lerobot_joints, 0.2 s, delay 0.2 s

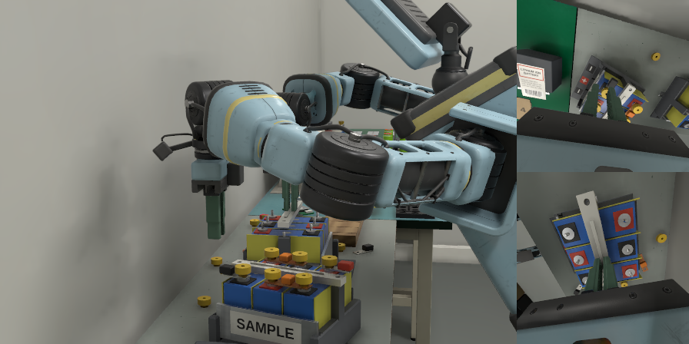R joints 138 12 -99 97 -75 83 -18, 466 8 154, 0 1 -100, 98 18 0, 5. L joints 138 73 -89 109 99 -103 48, 456 404 203, 0 0 -100, 18 -98 0, 16. Torso joints 330. Base. Camera -34 1432 511, 37 -91 -18, -93 -37 -2
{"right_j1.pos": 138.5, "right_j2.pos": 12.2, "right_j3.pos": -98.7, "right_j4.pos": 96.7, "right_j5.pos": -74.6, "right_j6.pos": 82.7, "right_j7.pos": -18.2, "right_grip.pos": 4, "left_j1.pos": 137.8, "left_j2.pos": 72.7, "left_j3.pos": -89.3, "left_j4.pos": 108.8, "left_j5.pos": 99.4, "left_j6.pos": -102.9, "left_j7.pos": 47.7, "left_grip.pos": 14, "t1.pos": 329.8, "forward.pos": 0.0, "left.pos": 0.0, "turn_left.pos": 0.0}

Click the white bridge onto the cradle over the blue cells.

{"right_j1.pos": 138.0, "right_j2.pos": 11.8, "right_j3.pos": -99.4, "right_j4.pos": 96.9, "right_j5.pos": -75.4, "right_j6.pos": 82.4, "right_j7.pos": -17.2, "right_grip.pos": 0, "left_j1.pos": 137.7, "left_j2.pos": 72.7, "left_j3.pos": -89.3, "left_j4.pos": 108.8, "left_j5.pos": 99.4, "left_j6.pos": -102.9, "left_j7.pos": 47.7, "left_grip.pos": 14, "t1.pos": 329.8, "forward.pos": -0.1, "left.pos": 0.0, "turn_left.pos": 0.0}
